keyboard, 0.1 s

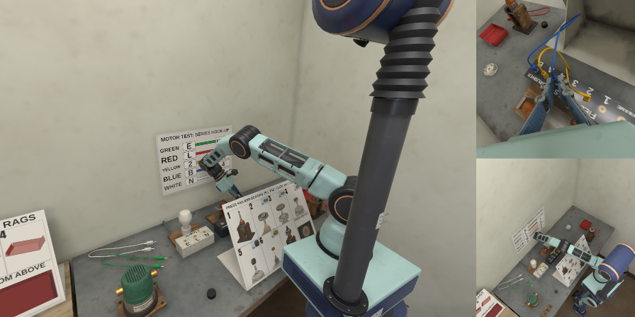R 45 572 936, 66 74 -7, -10 1 -99, 11. Base. Camera 671, 1 34 94, 100 -2 0

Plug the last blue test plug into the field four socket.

> f2 x11
